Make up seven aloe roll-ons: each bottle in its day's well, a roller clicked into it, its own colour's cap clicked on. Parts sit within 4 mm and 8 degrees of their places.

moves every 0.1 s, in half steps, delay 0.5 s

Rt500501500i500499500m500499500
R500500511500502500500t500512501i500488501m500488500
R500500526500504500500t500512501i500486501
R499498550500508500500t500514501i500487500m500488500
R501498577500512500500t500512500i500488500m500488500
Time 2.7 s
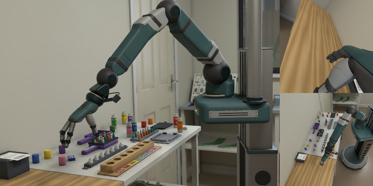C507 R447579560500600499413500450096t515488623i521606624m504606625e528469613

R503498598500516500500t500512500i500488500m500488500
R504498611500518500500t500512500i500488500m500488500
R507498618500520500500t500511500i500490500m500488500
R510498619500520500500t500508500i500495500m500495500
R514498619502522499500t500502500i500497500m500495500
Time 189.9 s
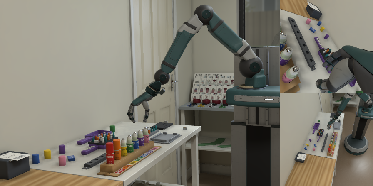C507 R494589699497600500400497497037t515521624i521573626m504573626e577466704

R453512608502518504500
R451512607502516504500
R451512607502516504500
R451510607501516502500
R453510606501514502500
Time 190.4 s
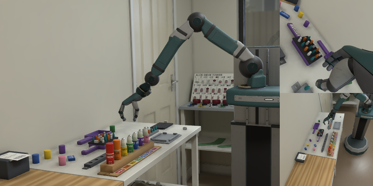C507 R481592726495600500401495515037t515521624i521573626m504573626e570473715

R453512606501514502500
R452514604501512502500
R455514601501512502500
R462522582501510502500
R474532563501506502500
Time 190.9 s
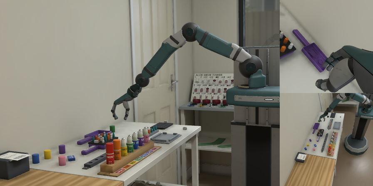C507 R468595753494600501405494530037t515521624i521573626m504573626e564485727

R485534537
R492526516
R497514503501500502500
hold
hold
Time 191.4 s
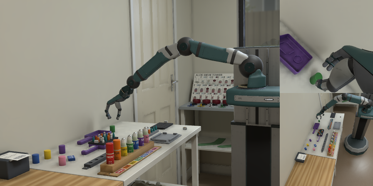C507 R457599777494600502408494539037t515521624i521573626m504573626e559502738

R500500500500500500500
hold
hold
R500510500
R500520500
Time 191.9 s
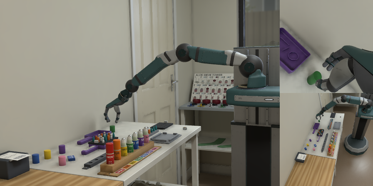C507 R456604780494600503409493540037t515521624i521573626m504573626e558510740

R500534500
R500540500
R500536500
R500522500
R502512499
hold
R500500500
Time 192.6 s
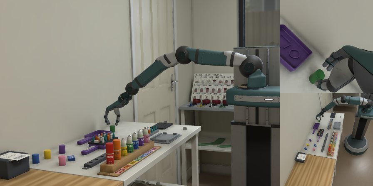C507 R456609780494600503409493540037t515521624i521573626m504573626e557513740

hold
Rt500505500i500495500m501494500
R500500500
R498502501t500505500i500494500m500494500
Rt500501500i500498500m500499500
Rt501508499i500494499m500497499
Rt502517496i499489497m500495498
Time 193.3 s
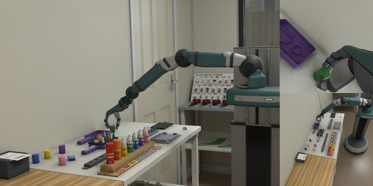C507 R456614780494600503409493540037t515521624i521573626m504573626e556518740

Rt502519494i499487496m500494497
R500498500t501517495i499486496m500494498
R500486500t501514496i499488497
R500468500m500495499
R500442500t501512497i500490497m500496499
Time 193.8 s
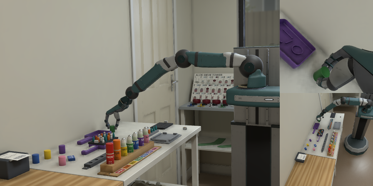C507 R456614780494600503409493540025t515526624i521567626m504566625e556518740

R501424497t501509498i500492498m500497499
R505418481500498500500t500506499i500494499m501498500
R509430459499496498500t500505499i499495499m501499500
R515450431499490498500t500504499i499496499
R520470406500488500500t500503499i500497499m500499500
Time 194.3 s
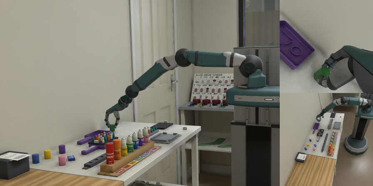C507 R455611780493600503409493540022t515528624i521566626m504564625e557516740

R523482391500486500500m499500500
R524486389499484498500t500503500
R525488386499484498500t501504499
R525490386499484498500t501506499i499496499m501499499
R523490387500484500500t501505499i499497499
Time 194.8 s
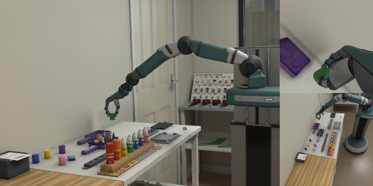C507 R457594773494600502407493537023t515527624i521566626m504564625e560499736

R522488385500482500500
R522488385499482498500t501507499i500495499m500498500
R524488384499482498500t501511497i500493498m500497499
R525490386499482498500t501512497i500492498
R524490384500480500500t501509498i500493498
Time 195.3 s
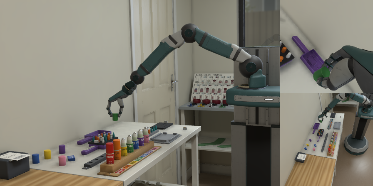C507 R463590745493600502403493524024t515527624i521566625m504565625e563485724

R524488384500480500500t501508498
R524488384500480500500t501507499i499494499m500498500
R524490384499480498500i499495499
R522488385499480498500
R524488384497480499500t501506498i500496499m500499499
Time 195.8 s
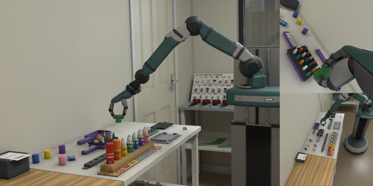C507 R470587716493600501401493508022t515528624i521566625m504564625e567477712

R524488384498480501500t500504499
R524488384498480501500t500503499i500497499
R525488386500480500500t500504499
R524490389500480500500t501507499i499495499m500499500
R524492395500482500500t501511498i499493499m500498500
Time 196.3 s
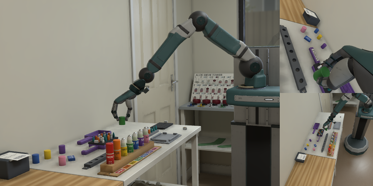C507 R475584687494600500401494490023t515527625i521566625m504564625e571473700

R520502412500486500500t501513497i499491498m500497499
R516510433500488500500t501510497i500493498
R509518459t500507498i500494498m500498499
R504520479t500505499i500496499m500499500
R501516493t500505499
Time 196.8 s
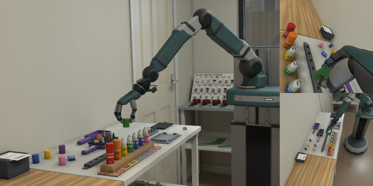C507 R481581659493600498404493472024t515526624i521566625m504564625e574471689

R501506497500500500500
hold
Rt501505499i500496499m500499500
R500502500t501506499
R500510500t502517495i499489497m500495498
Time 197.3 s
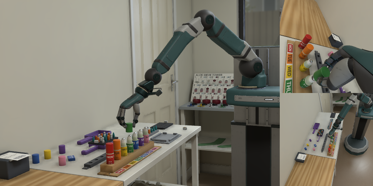C507 R485584644494600498407493464023t515527624i521566625m504564625e574474683

R500522500t503529490i499481494m501491496
R500534500t504534485i498476491m501489495
R500542500501500497500
R500536500t504534485i498476490m500488495
R500526500i500475490
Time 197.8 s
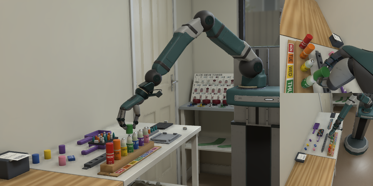C507 R485585644494600498407493464023t515527624i522566626m504565626e573474683

R500520500
R500520500
R500522500
R500528500
R502530499
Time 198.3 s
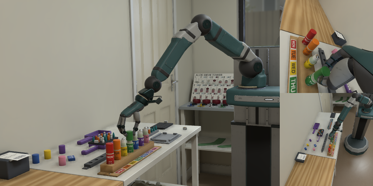C507 R485593644495600498407495464020t516529624i520566625m503564625e570479682

hold
R502516499
R500504500
R500496500
R500490500
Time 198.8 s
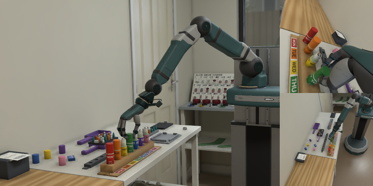C507 R485595644494600498407494464019t516529624i523565625m503563624e569481681

R500488500
R500490500
R502494499
hold
hold
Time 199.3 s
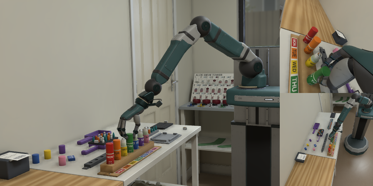C507 R485595644495600498407495464019t515529624i524564625m503563624e569480681

hold
R500506500t502520494i498487496m501494498
R500512500t500502500i500499500m500499500
R500510500t500498500i500502500m500502500
Rt500497500i500504500m500504500
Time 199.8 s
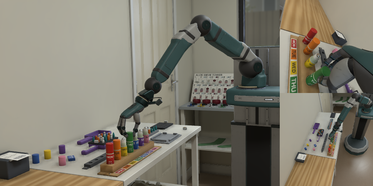C507 R485594644495600498407495464019t515529624i524564625m503563624e570479682

Rt500493500i500508500m500508500
Rt500493500i498508500m501508500
Rt500496500i498504500
hold
R500498500i499499500
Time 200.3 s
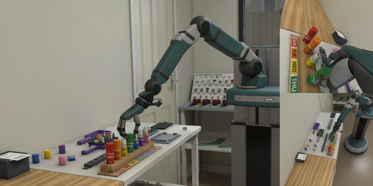C507 R485595644495600498407495464024t515526624i524566625m503565625e569480681

R500488500
R501472502
R497456510500502500500
R495446524500504500500
R486454551500510500500
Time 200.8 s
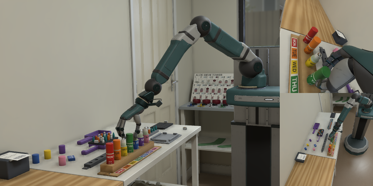C507 R485595644495600498407495464038t515520624i522574625m504573625e569480681

R480468577500514500500
R478482593500516500500
R476490600500518500500
R475492603500518500500
R473494604500518500500
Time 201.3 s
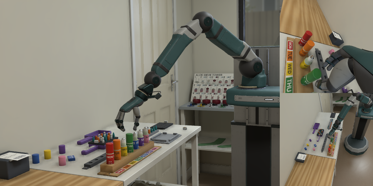C507 R484586647495600498406494466038t515520624i521573625m504573625e572475683

R474494601500518500500
R478496593500516500500
R481498579500514500500
R484502563500510500500
R490506543500506500500
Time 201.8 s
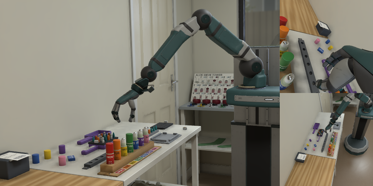C507 R478582671494600499402494480038t515520624i521573625m504573625e573472693

R494508526500504500500
hold
hold
hold
B500500501
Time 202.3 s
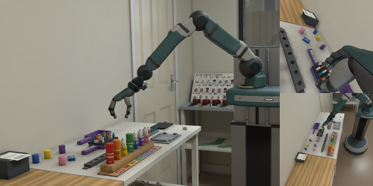C507 R473581691494600499400494493038t515520624i521573625m504573625e571472702

B500500510
B500500524
R501500497 B500500533
B500500529
B501500514
R500500504 B505500502
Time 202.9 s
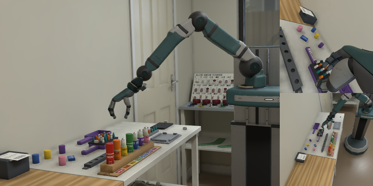C507 R473582693494600499400494494038t515520624i521573625m504573625e570473703

R499502503 B513500498
B523500499
B532500500
B540500500
B547500500
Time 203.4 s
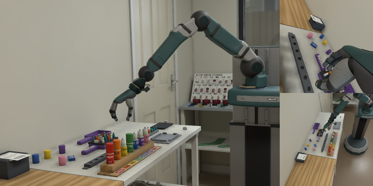C507 R475582679494600499401494486038t515520624i521573625m504573625e572473697

B553500500
R499500498 B559500500
B565500500
B569500500
B572500500
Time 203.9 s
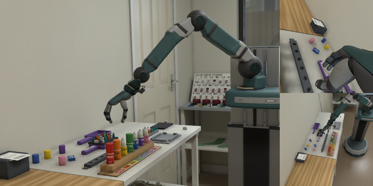C507 R470582669494600499401494486038t515520624i521573625m504573625e566473686

B574500500
B575500500
B575500500
B574500500
B571500500
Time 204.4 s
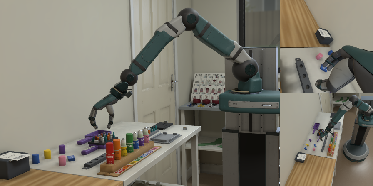C507 R455582637494600499401494486038t515520624i521573625m504573625e553473658

B568500500
B563500500
B558500500
B552500500
B545500500
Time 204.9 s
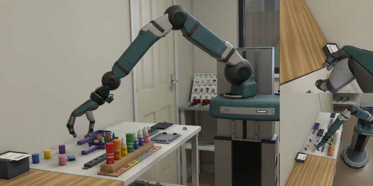C507 R439582606494600499401494486038t515520624i521573625m504573625e536473624

B537500500
B529500500
B520500500
B511500500
B504500496
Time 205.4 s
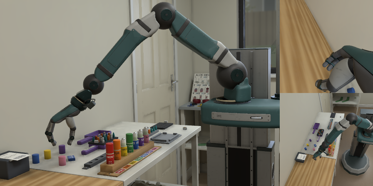C507 R425583576494600499401494486038t515520624i521573625m504573625e522473595

B500500485
B499500468
R499500503500500500500 B500500452
B501500439
B500500431
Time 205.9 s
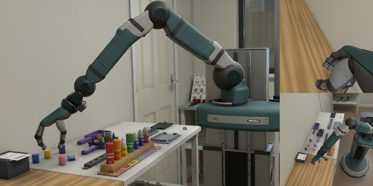C507 R420583565494600499401494486038t515520624i521573625m504573625e516473583

R500500500 B500500428
B500500431
B500500439
B500500451
B500500467
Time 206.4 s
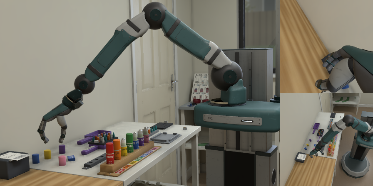C507 R416582591494600500400494501038t515520624i521573625m504573625e514473592

B500500485
R500500496
hold
hold
hold
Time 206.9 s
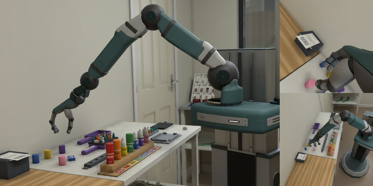C507 R417582628494600501403494523038t515520624i521573625m504573625e513473608

R497514503
R491532506
R487556510
R482572514501502502500
R486576512
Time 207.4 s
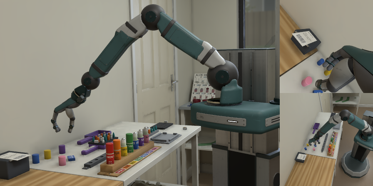C507 R417582630494600501403494524038t515520624i521573625m504573625e513473610

R490566508
R495548504501500502500
R499532503
hold
hold
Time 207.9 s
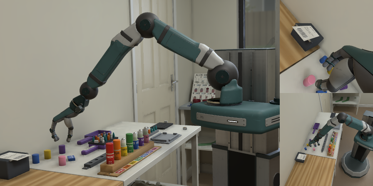C507 R414595632494600501403494525038t515520624i521573625m504573625e508480612

R500500500
hold
R500502500
R500510500
R500522500
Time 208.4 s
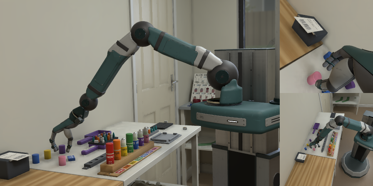C507 R413604633493600502403493525038t515520624i521573625m504573625e503488614

R500536500
R500542500
R500536500
R498522501
R500510500
hold
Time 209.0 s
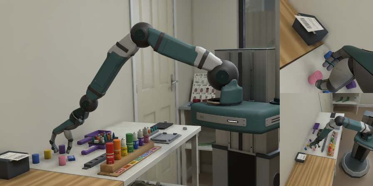C507 R413606633493600502403493525038t515520624i521573625m504573625e502490614

hold
R503502501t500505500i500495500m500496500
hold
R502502499i500495500m500496501
Rt500504500i500496500m500496500
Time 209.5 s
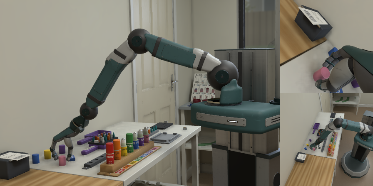C507 R413614633493600502403493525038t515520624i521573625m504573625e499495614

Rt500499500i500499500m500501500
Rt501508498i500494498m500498499
R500498500t501516496i499490497m500496499
R500486500t501510498i499495499m500498500
R500468500i499493499m500498500
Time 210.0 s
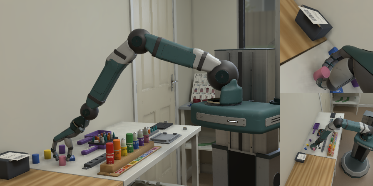C507 R413614633493600502403493525028t515525624i521568625m504569625e499495615

R501440502t502511498i500491498
R503422503500502500500t502513497i500489497m500497499
R517420510498504501500t502514496
R536430520500506500500t502515496i499487496m500495498
R564450534500508500500t502513497i499488497m500496499
